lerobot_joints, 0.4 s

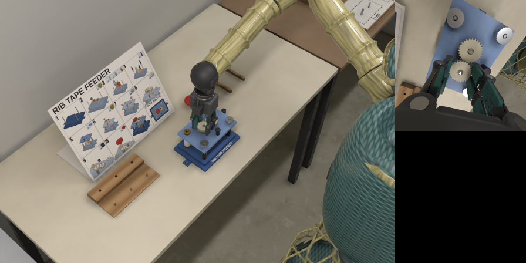R joints 114 31 69 113 -73 -75 -9, 644 -19 133, 0 0 -100, -100 8 0, 38. Torso joints 571. Base. Camera 154 985 1486, 28 -56 -78, -89 -46 0
{"j1.pos": 114.5, "j2.pos": 31.3, "j3.pos": 68.9, "j4.pos": 113.2, "j5.pos": -73.4, "j6.pos": -75.1, "j7.pos": -9.5, "grip.pos": 34, "t1.pos": 570.5, "forward.pos": 0.0, "left.pos": 0.0, "turn_left.pos": 0.0}

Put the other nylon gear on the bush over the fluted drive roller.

{"j1.pos": 114.1, "j2.pos": 31.1, "j3.pos": 68.4, "j4.pos": 113.3, "j5.pos": -73.9, "j6.pos": -74.5, "j7.pos": -9.2, "grip.pos": 24, "t1.pos": 570.5, "forward.pos": 0.0, "left.pos": 0.1, "turn_left.pos": 0.0}
